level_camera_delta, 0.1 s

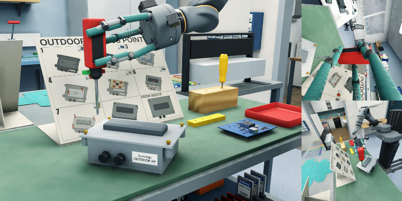R -123 49 700, -86 24 -44, 4 -84 -54, 60. Camera 314, 0 24 97, 100 -1 0

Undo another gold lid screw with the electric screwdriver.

R514501544500500500485
